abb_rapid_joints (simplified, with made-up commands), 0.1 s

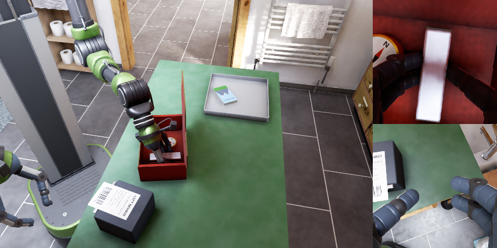R joints 5 21 99 52 -103 65, 665 -149 196, 57 22 -79, 42 -90 5, 34, tips 0 -26 145, 12 25 147, -12 25 147. L joints -4 5 96 4 -58 142, 595 224 23, 18 31 -93, 84 -54 -2, 23, tips 0 19 145, 12 -21 146, -12 -21 146. Torso joints 694. Base. Camera 1093 -84 737, -56 44 -70, 62 79 0
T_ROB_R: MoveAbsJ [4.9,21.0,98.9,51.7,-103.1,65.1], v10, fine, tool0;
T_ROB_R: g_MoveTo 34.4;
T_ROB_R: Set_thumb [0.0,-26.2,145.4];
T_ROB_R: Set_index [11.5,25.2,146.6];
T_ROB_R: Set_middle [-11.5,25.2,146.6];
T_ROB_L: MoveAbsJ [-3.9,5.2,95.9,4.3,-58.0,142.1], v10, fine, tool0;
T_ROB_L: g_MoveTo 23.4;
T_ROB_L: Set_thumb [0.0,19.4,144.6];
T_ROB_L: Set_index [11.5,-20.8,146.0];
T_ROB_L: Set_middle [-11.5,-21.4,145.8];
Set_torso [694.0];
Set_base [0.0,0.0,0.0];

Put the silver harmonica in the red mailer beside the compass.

T_ROB_R: MoveAbsJ [4.9,21.0,98.8,51.7,-103.0,65.1], v10, fine, tool0;
T_ROB_R: g_MoveTo 34.6;
T_ROB_R: Set_thumb [0.0,-26.5,145.4];
T_ROB_R: Set_index [11.5,25.3,147.0];
T_ROB_R: Set_middle [-11.5,25.3,147.0];
T_ROB_L: MoveAbsJ [-3.9,5.1,95.7,4.3,-57.8,142.1], v10, fine, tool0;
T_ROB_L: g_MoveTo 8.4;
T_ROB_L: Set_thumb [0.0,8.7,141.1];
T_ROB_L: Set_index [11.5,-9.2,142.2];
T_ROB_L: Set_middle [-11.5,-14.5,144.0];
Set_base [-0.2,0.1,0.0];
